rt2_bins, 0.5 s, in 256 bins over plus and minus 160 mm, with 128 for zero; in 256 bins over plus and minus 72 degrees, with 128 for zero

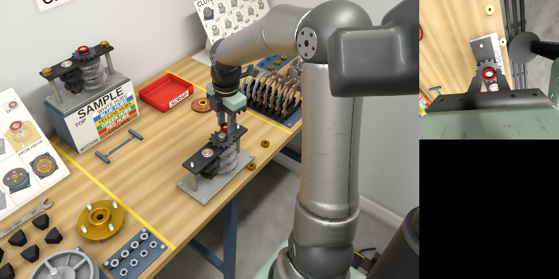R 427 -192 171, 0 0 -100, -99 17 0, 31. Base. Camera -32 361 816, 49 -52 -70, -75 -66 -3

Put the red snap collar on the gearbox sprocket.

0 129 137 123 128 128 128 209 128 128 128
